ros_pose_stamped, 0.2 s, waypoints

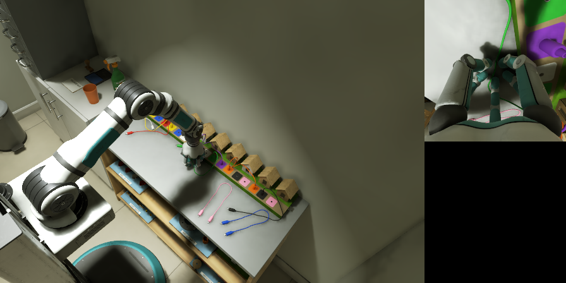R 639 -12 15, 0 0 -100, 31 -95 0, 30, tips 0 -23 146, 22 -7 147, 14 19 147, -14 19 147, -22 -8 147. Base. Camera 17 -603 1203, 51 39 -77, 66 -75 6
pose: {position: {x: 0.6393, y: -0.0120, z: 0.0148}, orientation: {x: 0.988, y: 0.157, z: 0.001, w: 0.001}}
gripper: {position: 0.0303}
thumb: {thumb_x: 0.0000, thumb_y: -0.0227, thumb_z: 0.1464}
index: {index_x: 0.0223, index_y: -0.0072, index_z: 0.1466}
middle: {middle_x: 0.0138, middle_y: 0.0191, middle_z: 0.1467}
ring: {ring_x: -0.0137, ring_y: 0.0187, ring_z: 0.1467}
little: {little_x: -0.0222, little_y: -0.0076, little_z: 0.1467}
base: {forward: 0.0000, left: 0.0000, turn_left: 0.000}

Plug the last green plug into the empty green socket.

pose: {position: {x: 0.6383, y: -0.0116, z: 0.0119}, orientation: {x: 0.988, y: 0.157, z: 0.001, w: 0.000}}
gripper: {position: 0.0222}
thumb: {thumb_x: 0.0000, thumb_y: -0.0182, thumb_z: 0.1454}
index: {index_x: 0.0172, index_y: -0.0057, index_z: 0.1451}
middle: {middle_x: 0.0103, middle_y: 0.0146, middle_z: 0.1452}
ring: {ring_x: -0.0106, ring_y: 0.0147, ring_z: 0.1452}
little: {little_x: -0.0172, little_y: -0.0056, little_z: 0.1452}
base: {forward: 0.0001, left: 0.0000, turn_left: 0.000}
